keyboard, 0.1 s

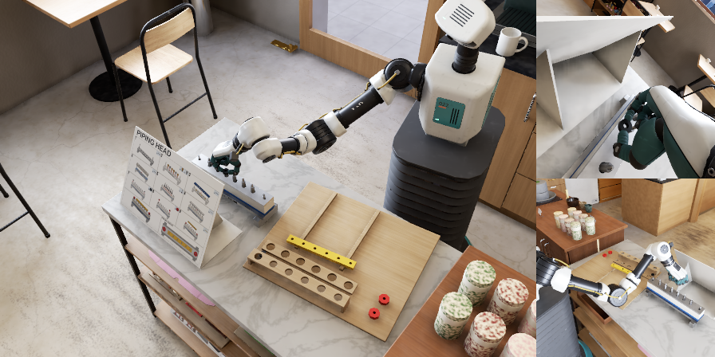R -208 1208 1179, -4 100 -5, -91 -1 42, 8, tips 18 29 107, 18 61 108, 7 44 68, -10 42 60, -22 40 54. Base. Camera 2160, -4 73 69, 100 6 0

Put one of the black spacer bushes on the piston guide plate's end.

> a15 w16 q2 x2
